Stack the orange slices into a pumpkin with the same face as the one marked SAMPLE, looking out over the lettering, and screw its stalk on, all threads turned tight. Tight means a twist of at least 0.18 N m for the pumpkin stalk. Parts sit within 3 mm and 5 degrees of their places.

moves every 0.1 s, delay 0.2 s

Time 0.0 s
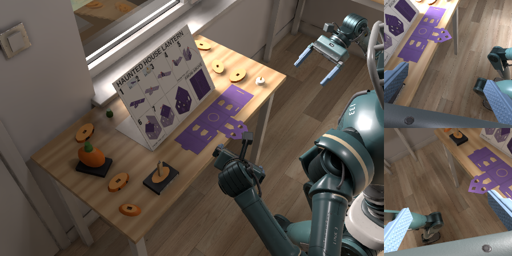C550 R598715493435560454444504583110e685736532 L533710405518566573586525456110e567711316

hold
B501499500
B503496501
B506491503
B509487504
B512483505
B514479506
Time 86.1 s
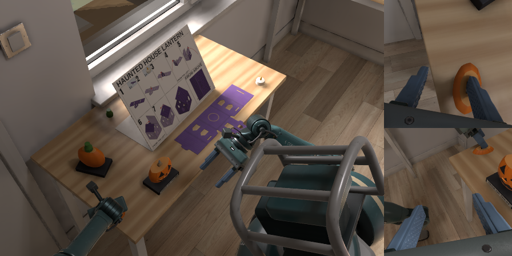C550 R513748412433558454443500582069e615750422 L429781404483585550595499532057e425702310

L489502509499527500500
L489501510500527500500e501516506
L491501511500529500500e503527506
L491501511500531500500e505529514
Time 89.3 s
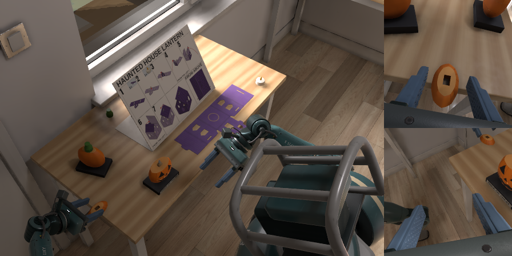C550 R513748412433558454443500582069e615750422 L421777404551557564578500438057e428723306

L500503499
L500507499
L500511499500499500500
L500513499
L500511499
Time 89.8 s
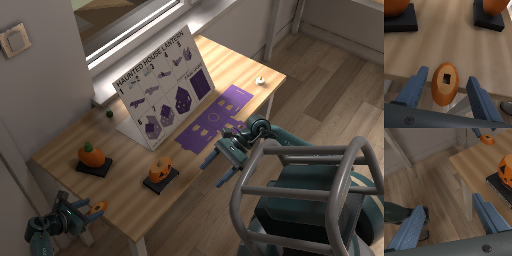C550 R513748412433558454443500582069e615750422 L421779404551557564578500437057e428725306

L500508500
hold
hold
hold
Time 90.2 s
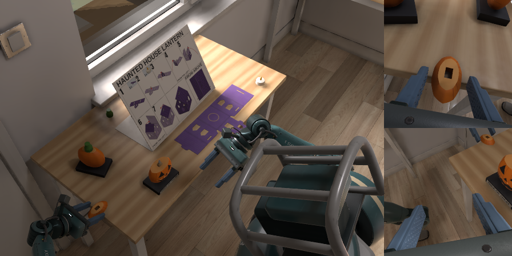C550 R513748412433558454443500582069e615750422 L421783403551557564579500438057e429726307

L500500500500500500483
hold
hold
hold
L500500500500500500494
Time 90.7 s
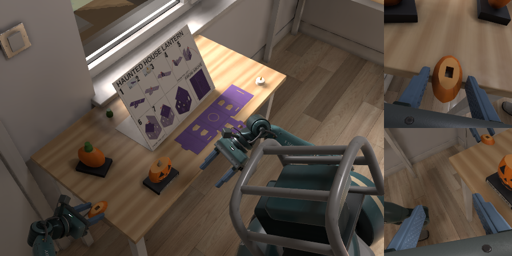C550 R513748412433558454443500582069e615750422 L421783403551557564579500438044e429726307

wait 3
L501494500
L502485501
L508472505
L518461511
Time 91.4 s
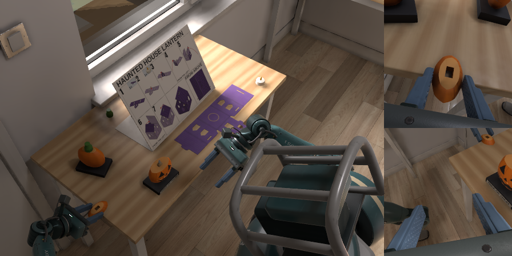C550 R513748412433558454443500582069e615750422 L421781403551557564579500438043e428725306

L532453519e494477494
L543450525e494474501
L549451528500499500500e496477506
L551453530
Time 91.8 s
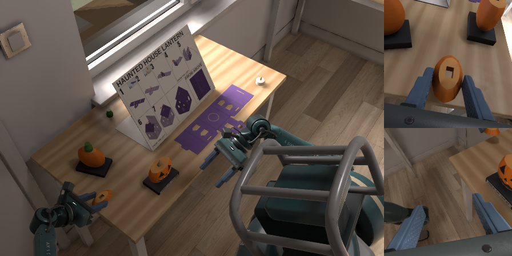C550 R513748412433558454443500582069e614751422 L431765409551557565579500438043e426716304

L552464530
L552477530
L550495529501499500500
L545508526
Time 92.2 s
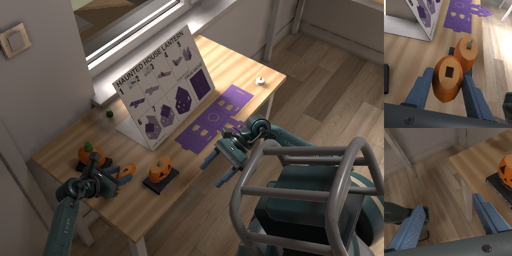C550 R513748412433558454443500582069e614751422 L453748421550557565579500439043e426709312

L533514519
L520513513e504500515
L509509506
L503503502
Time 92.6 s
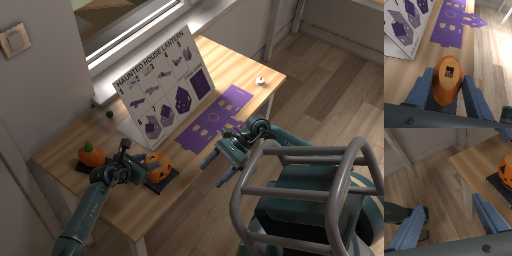C550 R513748412433558454443500582069e614751422 L469750430550557566580501439043e428710322

hold
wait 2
L501501501
L502502502
L504506503
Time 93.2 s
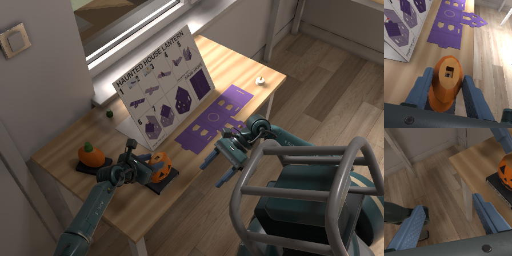C550 R513748412433558454443500582069e615751422 L471752431550557566580500440043e428709323

L504509504500499500500
L502512503
L501513501
L500512500
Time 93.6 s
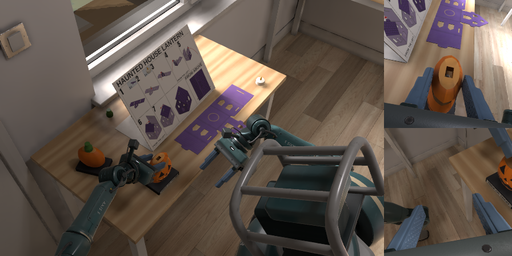C550 R513748412433558454443500582069e615751422 L472755433549557566580500440043e429711325

L500510500
hold
hold
hold
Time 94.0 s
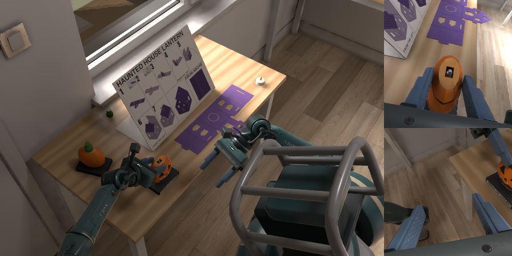C550 R513748412433558454443500582069e615751422 L472759433549557566580500440043e429713325

L500501500500500500516
hold
hold
L500500500
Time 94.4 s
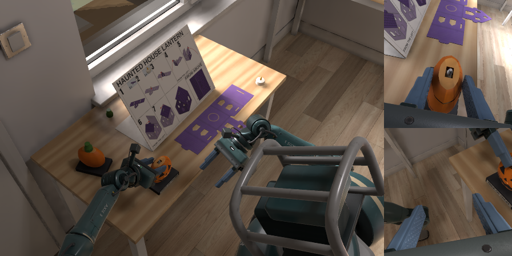C550 R513748412433558454443500582069e615751422 L472759433549556566580500440052e429713325

hold
hold
L496492491500501500500
L491481479
L484465462499502500500
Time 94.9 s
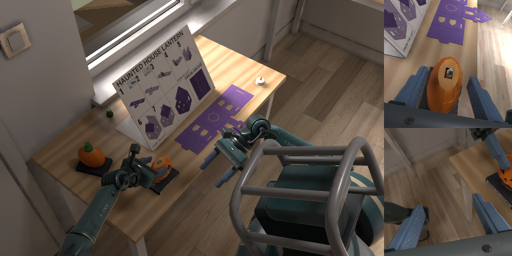C550 R513748412433558454443500582069e615751422 L472758432549557566580500440059e429713324

L480452449499504500500
L476447441499505500500
L477451442500504500500
L483465455500503500500
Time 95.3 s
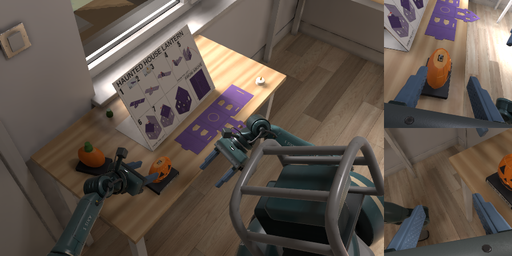C550 R513748412433558453443500582069e615751422 L463741413552557563577500437059e425706304

L489479470499503500500
L495491486
L498497495
hold
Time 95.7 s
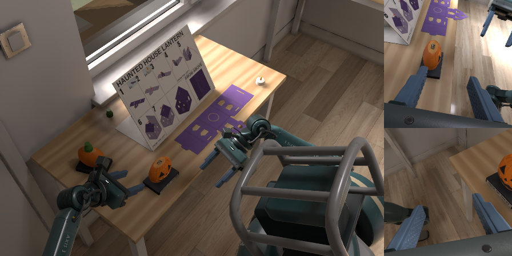C550 R513748412433558454443500582069e615751422 L458731399554558561575500434059e425703291

hold
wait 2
B502499499
B508494496
B516487492
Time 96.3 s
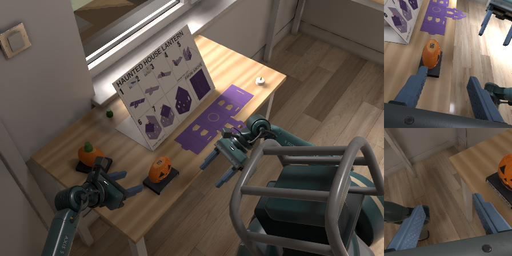C550 R513748412433558454443500582069e615751422 L458730399554558561575500434059e425703291

L501501502500500500500 B525480487
B532474484
B537470481
B541466479
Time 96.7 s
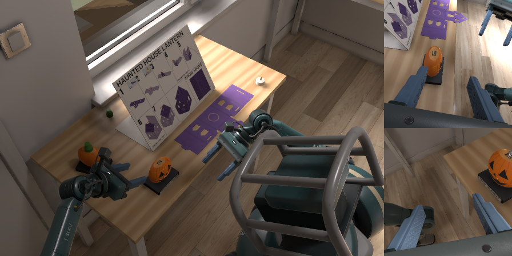C550 R516748423432558456446500584069e619751432 L461730411556558560573500432059e425703307

B544464477
B545463477
B543464478
B540467479
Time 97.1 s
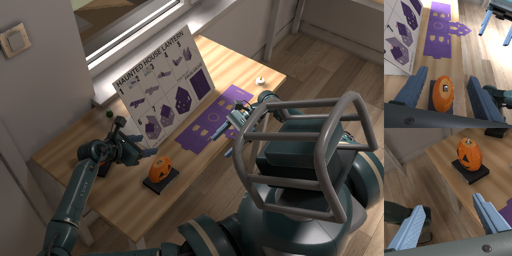C550 R525748448429558460451500587069e628751451 L469731439559558556569500427059e427703339

B536470481
B531475484
B524480488
B516487492
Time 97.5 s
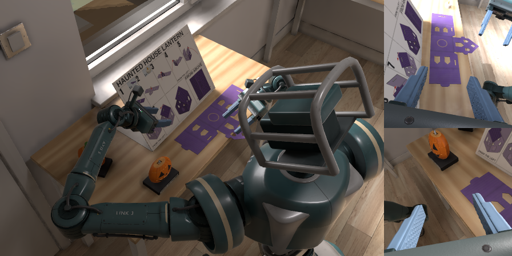C550 R535748471427558464456500590069e638751467 L479731466563558552564500423059e430703366

hold
hold
hold
hold
